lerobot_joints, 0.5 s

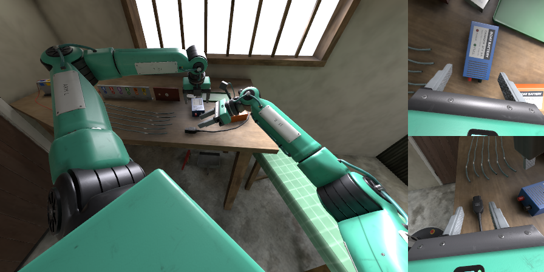R joints 76 -18 -70 60 -65 68 -59, 452 378 68, -52 68 -51, 79 61 0, 50. L joints -36 109 42 112 -94 86 83, 536 490 87, 22 25 -94, 75 -67 0, 92. Torso joints 474. Camera 116 59 419, 53 49 -69, 67 -74 0
{"right_j1.pos": 76.0, "right_j2.pos": -18.1, "right_j3.pos": -70.4, "right_j4.pos": 60.3, "right_j5.pos": -65.3, "right_j6.pos": 68.2, "right_j7.pos": -58.8, "right_grip.pos": 46, "left_j1.pos": -36.3, "left_j2.pos": 109.1, "left_j3.pos": 42.3, "left_j4.pos": 111.7, "left_j5.pos": -94.0, "left_j6.pos": 85.9, "left_j7.pos": 82.8, "left_grip.pos": 84, "t1.pos": 473.9}

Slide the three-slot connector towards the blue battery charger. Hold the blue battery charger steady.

{"right_j1.pos": 83.5, "right_j2.pos": -16.5, "right_j3.pos": -83.0, "right_j4.pos": 59.8, "right_j5.pos": -48.7, "right_j6.pos": 61.0, "right_j7.pos": -64.9, "right_grip.pos": 46, "left_j1.pos": -37.2, "left_j2.pos": 109.2, "left_j3.pos": 41.8, "left_j4.pos": 111.1, "left_j5.pos": -94.5, "left_j6.pos": 84.7, "left_j7.pos": 82.6, "left_grip.pos": 84, "t1.pos": 473.4}
